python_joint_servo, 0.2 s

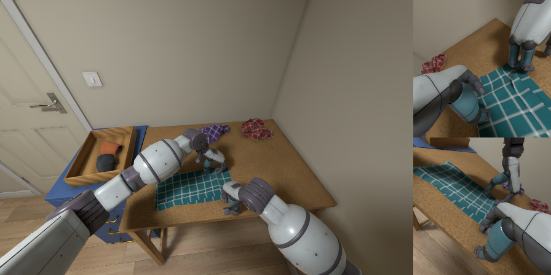R joints 17 35 -27 131 17 -84 31, 473 -146 824, -11 -2 -99, 97 20 -11, 43, tips 21 26 153, 30 90 155, 6 90 154. L joints 64 19 -62 86 62 -70 -27, 662 -91 825, -2 14 -99, -18 97 14, 44, tips 22 -26 153, 30 -90 154, 6 -90 155. Torso joints 524. Base. Head -6 41. Camera 165 -8 1507, 75 -8 -66, -10 -99 0
right.servo_j([0.293, 0.603, -0.475, 2.283, 0.297, -1.469, 0.534])
right.gripper.move(0.043)
right.move_thumb(0.021, 0.026, 0.153)
right.move_index(0.030, 0.090, 0.155)
right.move_middle(0.006, 0.090, 0.154)
left.servo_j([1.113, 0.333, -1.078, 1.504, 1.082, -1.226, -0.468])
left.gripper.move(0.044)
left.move_thumb(0.022, -0.026, 0.153)
left.move_index(0.030, -0.090, 0.154)
left.move_middle(0.006, -0.090, 0.155)
torso.move(0.524)
base.move(0.000, 0.000, 0.000)
head.move(-0.101, 0.720)

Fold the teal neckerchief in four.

right.servo_j([0.298, 0.606, -0.471, 2.302, 0.289, -1.492, 0.541])
right.move_thumb(0.021, 0.025, 0.153)
right.move_index(0.029, 0.089, 0.154)
left.servo_j([1.114, 0.332, -1.079, 1.500, 1.080, -1.228, -0.467])
left.gripper.move(0.045)
left.move_index(0.030, -0.090, 0.155)
left.move_middle(0.006, -0.092, 0.155)
